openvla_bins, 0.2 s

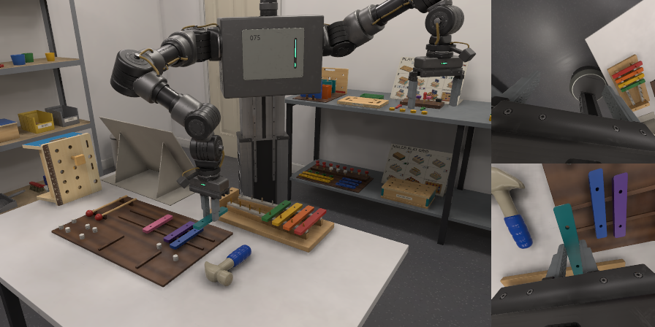R -101 151 1145, 3 93 35, -82 -18 54, 23. L 504 -164 1061, 3 93 36, -99 7 -12, 110. Base. Camera 643, -3 -93 -36

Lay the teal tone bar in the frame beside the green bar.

157 114 145 128 129 129 0 128 128 128 128 128 128 255 128 128 128
